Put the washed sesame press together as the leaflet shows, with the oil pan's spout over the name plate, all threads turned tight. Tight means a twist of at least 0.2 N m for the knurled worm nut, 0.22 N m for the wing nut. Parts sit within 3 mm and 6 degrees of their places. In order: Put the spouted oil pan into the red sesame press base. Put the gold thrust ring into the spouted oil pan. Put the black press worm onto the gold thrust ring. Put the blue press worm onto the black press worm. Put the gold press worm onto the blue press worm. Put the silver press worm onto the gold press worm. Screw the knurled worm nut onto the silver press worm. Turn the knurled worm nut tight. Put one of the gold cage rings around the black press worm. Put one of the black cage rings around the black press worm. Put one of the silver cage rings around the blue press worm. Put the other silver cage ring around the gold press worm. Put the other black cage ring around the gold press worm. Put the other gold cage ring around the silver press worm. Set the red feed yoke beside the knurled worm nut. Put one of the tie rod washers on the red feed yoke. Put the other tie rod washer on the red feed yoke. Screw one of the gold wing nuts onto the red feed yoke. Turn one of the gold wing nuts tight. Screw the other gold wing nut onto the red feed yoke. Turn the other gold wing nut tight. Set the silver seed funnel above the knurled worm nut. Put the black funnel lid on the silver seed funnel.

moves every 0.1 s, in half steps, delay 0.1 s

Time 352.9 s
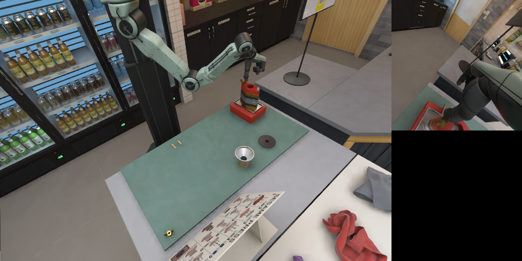C547 R566659497500600500577500564052t521506648i520603650m508552589r487548579e480654487

R495500478t497490498
R492500467t497491499
R490502467t496490499
R490502473t493488498
R491504479t491485498
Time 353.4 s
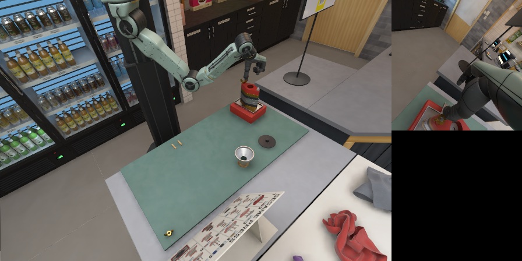C547 R566658495500600500576500564046t526513649i520603650m508552589r487548579e479654486

Rt491483498
Rt490483498
Rt490482497
hold
Rt491483498
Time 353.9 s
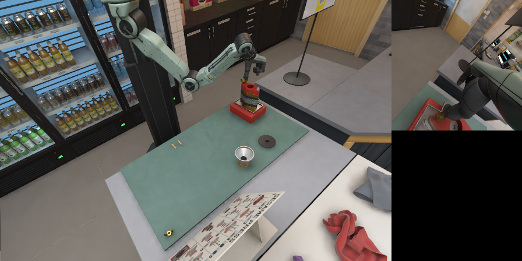C547 R565658494500600500577500564043t526515647i520603650m508552589r487548579e479654485

Rt493482498
Rt494482498
R494504483
R491504481t495482498
hold
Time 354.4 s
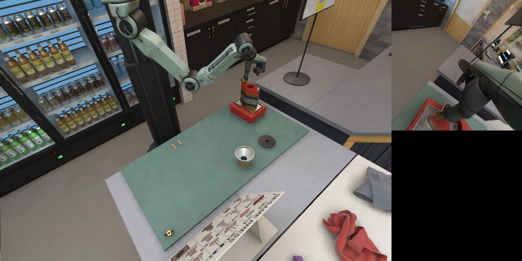C547 R565658494500600500576500564044t527515646i520603650m508552589r487548579e479654485

Rt497482499
R492504485t496483499
Rt495482499
Rt496482499
Rt495482499
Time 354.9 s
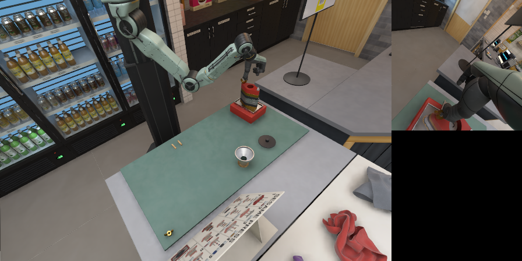C547 R565658493500600500576500565043t529516645i520603650m508552589r487548579e479654485

hold
hold
R500504502
R508504515
R506504511
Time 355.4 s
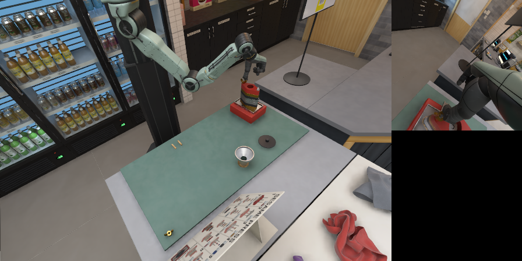C547 R566658494500600500576500565049t528510645i520603650m508552589r487548579e480654485

R498504500
R490504485
R484504472t498492500
R482504472t498491500
R483506476t494487500
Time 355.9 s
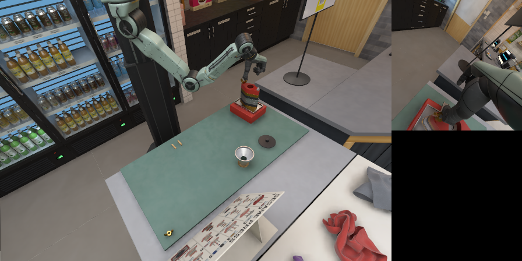C547 R566658493500600500576500565046t529513645i520603650m508552589r487548579e480654485

R485506482
Rt493482499
Rt493480499
R492508485
Rt493480500
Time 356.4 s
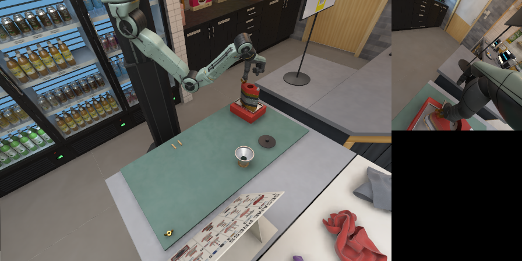C547 R564658493500600500576500565042t528517645i520603650m508552589r487548579e479654484

hold
Rt494480500
hold
R499508496
R510508513t494479499
R510508517
hold
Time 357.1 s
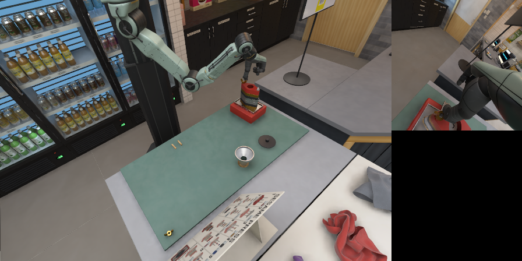C547 R566658494500600500577500564048t527510646i520603650m508552589r487548579e480653485

R492506489
R480506470
R480506468t498492500
R487508478t497486500
Rt494482500
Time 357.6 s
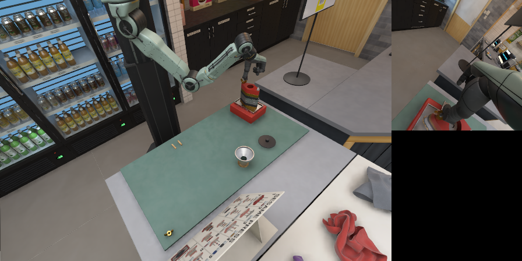C547 R565658493500600500576500565044t529514645i520603650m508552589r487548579e479654485

Rt492482500
hold
Rt494483499
R492508487
hold
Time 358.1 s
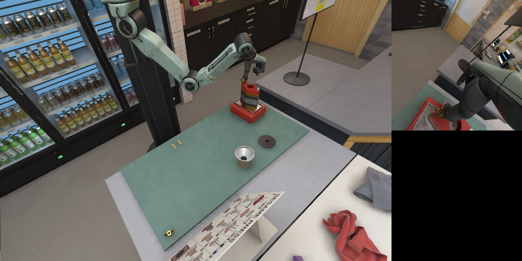C547 R565658493500600500577500564043t529516645i520603650m508552589r487548579e479654485

R494508497t496482500
R499508520
R501508536
R499508526
R497506504
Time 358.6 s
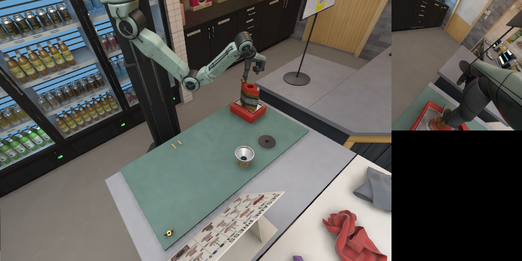C547 R565658497500600500576500565055t522504645i520603650m508552589r487548579e480654487

R496504486
R497504474t502495500
R497506474
R495506478
Rt494490499
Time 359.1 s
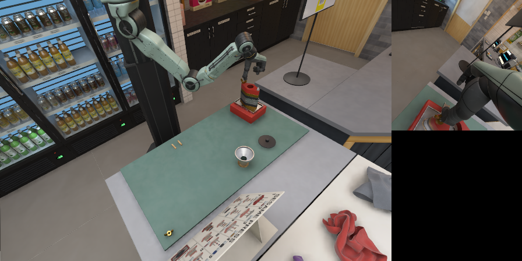C547 R566658495500600500576500565050t529508646i520603650m508552589r487548579e480653486

R496508488t493488499
Rt490488499
Rt492488500
Rt490488499
Rt492488499
Rt489488499
Rt489488499
R492508499
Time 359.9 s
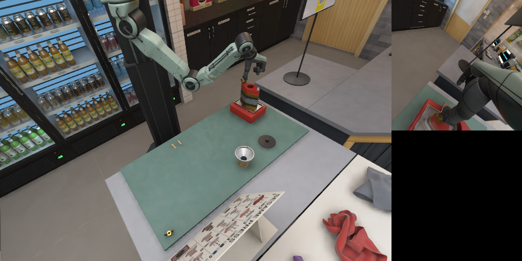C547 R566658494500600500577500564049t527509645i520603650m508552589r487548579e480653485

R485508512t492489499
R481506523t493490499
R480502529t498490500
R483480520500502500500
R490454503500510500500t503494500
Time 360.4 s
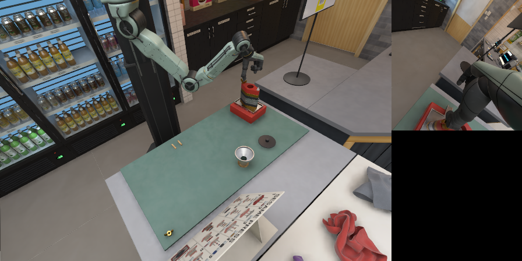C547 R562657500500600500576500565056t517503645i520603650m508552589r487548579e478655488

R497456480502526500500t502499500
R501480460502546500500t501509503
R500498452500558500500t501511503
R500502452500560500500
R502500453498560500500t500503501
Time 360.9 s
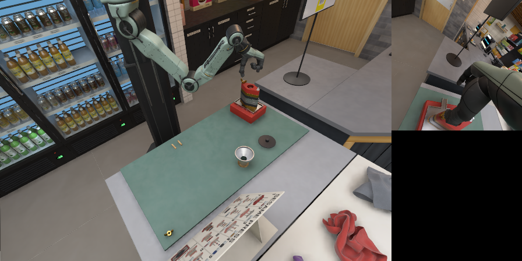C547 R562650491500600501595500532050t520509648i520603650m508552589r487548579e478656488

R502500451498558500500
R502502453498556500500
R502502457498554500500
R500514472498538500500
R500532486498518500500
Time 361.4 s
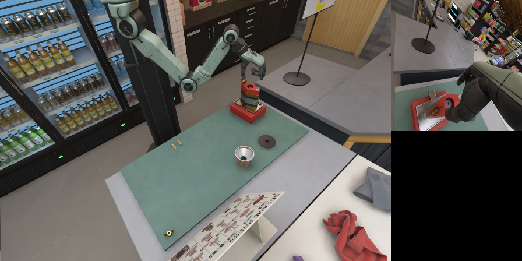C547 R563651479500600501598500480049t520510648i520603650m508552589r487548579e476657489

R499538494
R500534498
R491522509
R479508525
R480500529
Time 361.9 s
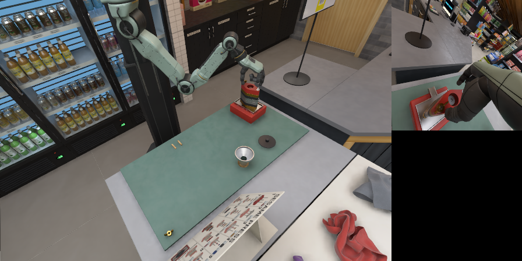C547 R561659479500600500597500475049t520510648i520603650m508552589r487548579e471661491

R487500524
R496500513
hold
hold
hold
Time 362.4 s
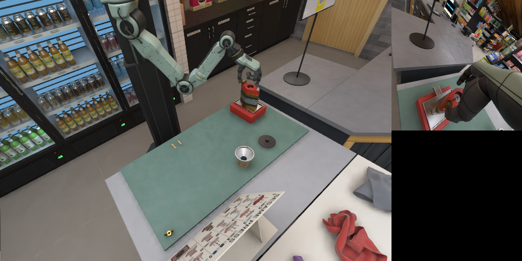C547 R559659483500600500597500476049t520510648i520603650m508552589r487548579e469663494

hold
hold
R500500488
R499494480
R500470482
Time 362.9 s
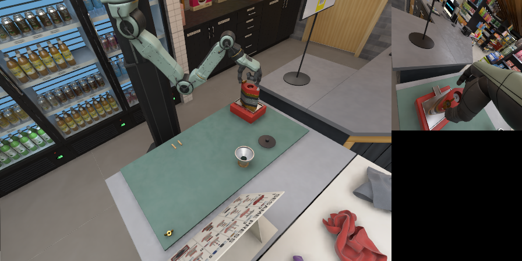C547 R559659482500600500597500475049t520510648i520603650m508552589r487548579e469663493

R501450492500498500500
R506460511500480500500
R510482527500460500500
R510496533500450500500
R513498535500448500500
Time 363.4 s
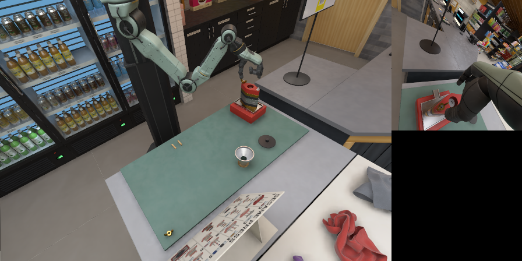C547 R560650484500600500600500496049t520510648i520603650m508552589r487548579e475659490

R513500535502446500500
R513500537502446500500
R513500537502446500500
R511500537502448500500
R510502533502454500500
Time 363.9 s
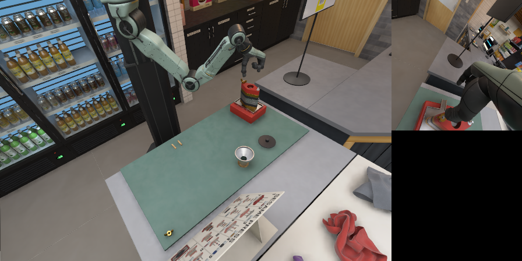C547 R564650494500600499589500546049t520510648i520603650m508552589r487548579e479654488

R510508527502462500500
R506522515502478500500
R501534504
R498534500
R499526496500500500500
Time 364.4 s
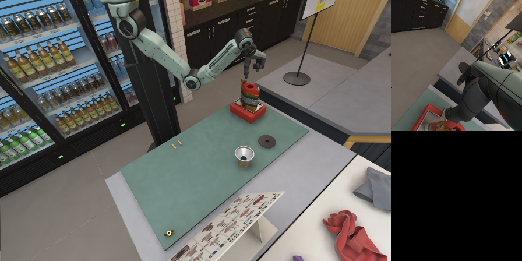C547 R565657499500600500576500565049t520510648i520603650m508552589r487548579e480654488

R502516486
R503506475
R499500474
R495500478
R492500483t499497500
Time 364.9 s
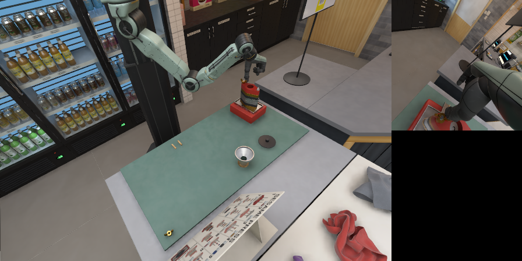C547 R566658494500600500576500565045t521513648i520603650m508552589r487548579e480654486

R489502481t497494500
Rt496491500
R494502489t495487500
Rt494484500
R494502489t493482499
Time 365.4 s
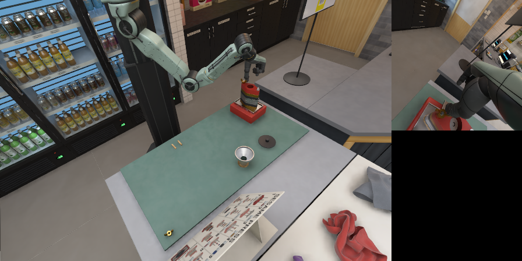C547 R565658493500600500576500565039t523520649i520603650m508552589r487548579e479654485

Rt493480499
R494502489t492478498
Rt492477498
R492502485t492476498
R487502481t493474498
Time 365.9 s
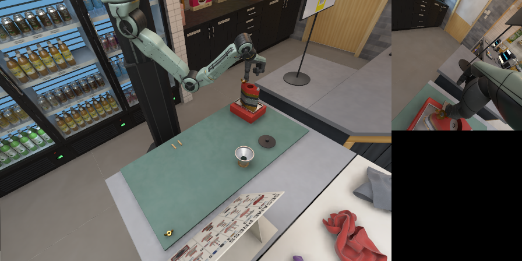C547 R565658493500600500576500565041t522517649i520603650m508552589r487548579e479654485

R487504480t491473497
R489504481t493470496
Rt493468495
Rt492466495
Rt492467494
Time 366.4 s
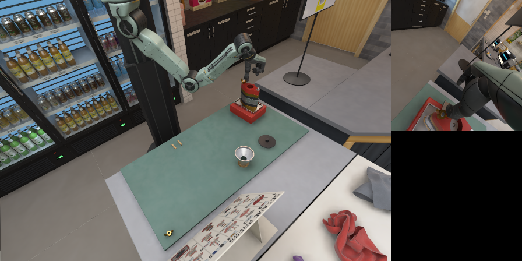C547 R565658493500600499576500564041t521517649i520603650m508552589r487548579e479654485

Rt493470495
Rt495473495
Rt496476496
R496504488t500479496
R508504503t503479497
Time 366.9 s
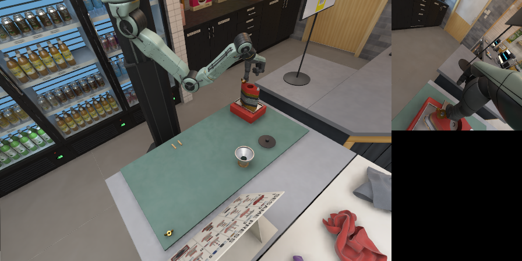C547 R565658493500600499576501564041t522518647i520603650m508552589r487548579e479654485

R509504507t501481498
R502502502t503485499
R491500493t500488499
R482500482t501489499
R481502478t499488499
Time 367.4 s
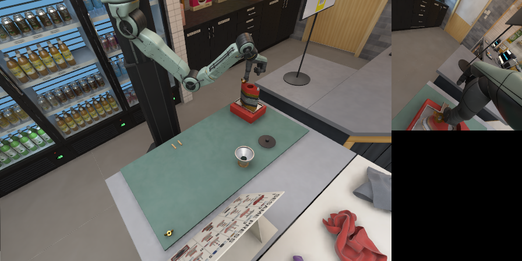C547 R566658494500600500576500565048t524510646i520603650m508552589r487548579e480653485

Rt501485499
R488504485t500483498
hold
Rt501482499
Rt499481499
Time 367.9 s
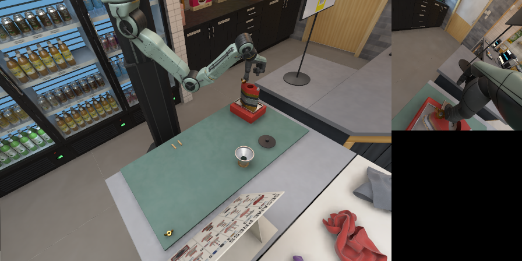C547 R565658493500600500576501565043t525516646i520603650m508552589r487548579e480654485

hold
hold
R484504484t499482499
R479504481502504500500t498482499
R480504483t500481499
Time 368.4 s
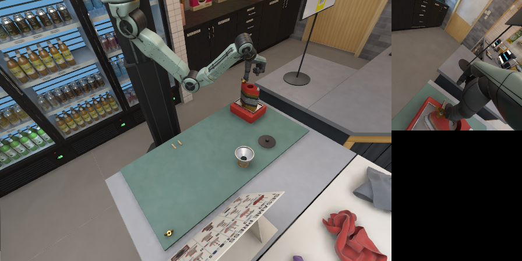C547 R565658492500600500576500565040t525518646i520603650m508552589r487548579e479654484

R484506484t501478499
Rt501477499
R488508487500500500500t498476499
hold
Rt499476499
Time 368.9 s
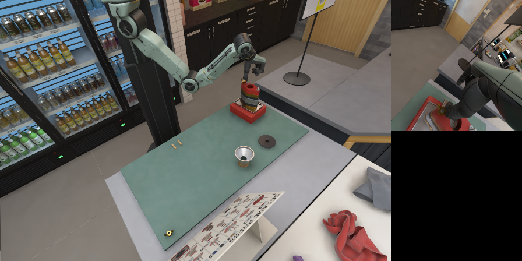C547 R564658492500600499577501564038t525520645i520603650m508552589r487548579e479654484

hold
Rt499476500
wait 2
Rt498476499
hold
Rt499477499
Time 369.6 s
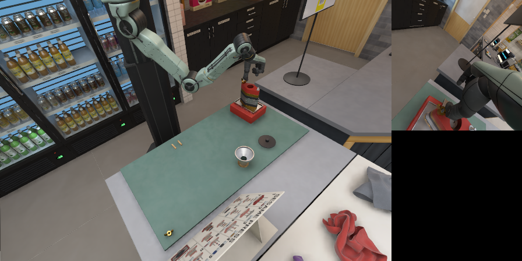C547 R564658492500600499577501564038t525521645i520603650m508552589r487548579e479654484

Rt498476499
Rt499477499
Rt499477500
hold
hold
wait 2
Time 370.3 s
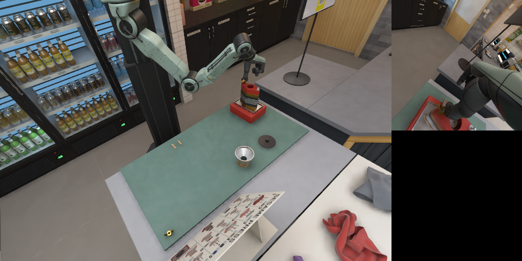C547 R564658492500600499577501564037t525521645i520603650m508552589r487548579e479654484

hold
hold
hold
Rt500477499
hold
hold
Rt500476500
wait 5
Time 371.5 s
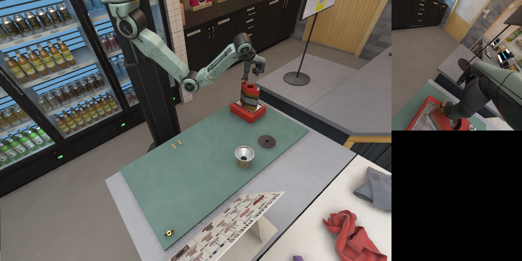C547 R564658491500600499577500564038t526521645i520603650m508552589r487548579e479654484

Rt497476500
hold
Rt498476500
Rt499477499
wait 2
Rt499476500
Rt499477500
hold
Rt498477500
hold
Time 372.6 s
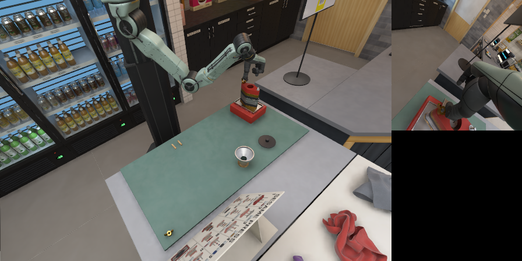C547 R564658491500600499577501564038t526521645i520603650m508552589r487548579e479654484

hold
hold
Rt499477500
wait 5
Rt499477500
Rt500476500
hold
Rt498476500
hold
Rt498477499
Rt499477500
Rt500476500
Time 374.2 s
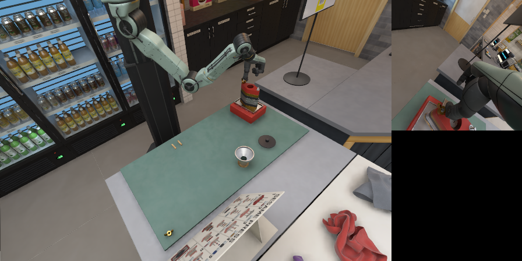C547 R564658491500600499577500564037t526521645i520603650m508552589r487548579e479654484

Rt498476500
hold
hold
hold
Rt499477500
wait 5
Rt500476500
hold
Rt498476500
